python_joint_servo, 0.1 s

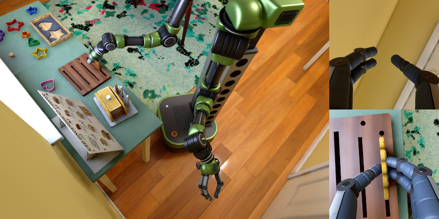R joints -5 11 91 -3 -54 141, 651 -240 835, 26 -42 -87, -84 -54 1, 3, tips 0 -10 145, 12 11 146, -12 10 147. L joints 59 -9 121 -52 -82 -29, 207 695 969, 14 92 -36, -93 0 -36, 24, tips 0 21 145, 12 -20 147, -12 -20 147. Torso joints 616. Base. Camera 493 748 1927, -17 -45 -88, -97 22 7
right.servo_j([-0.080, 0.193, 1.582, -0.046, -0.936, 2.467])
right.gripper.move(0.003)
right.move_thumb(0.000, -0.010, 0.145)
right.move_index(0.012, 0.011, 0.146)
right.move_middle(-0.012, 0.010, 0.147)
left.servo_j([1.032, -0.149, 2.110, -0.914, -1.440, -0.503])
left.gripper.move(0.024)
left.move_thumb(0.000, 0.021, 0.145)
left.move_index(0.012, -0.020, 0.147)
left.move_middle(-0.012, -0.020, 0.147)
torso.move(0.616)
base.move(0.000, 0.000, 0.000)

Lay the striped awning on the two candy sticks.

right.servo_j([-0.081, 0.201, 1.620, -0.045, -0.981, 2.465])
right.gripper.move(0.000)
right.move_thumb(0.000, 0.000, 0.140)
right.move_index(0.012, 0.002, 0.143)
right.move_middle(-0.012, 0.002, 0.143)
left.gripper.move(0.023)
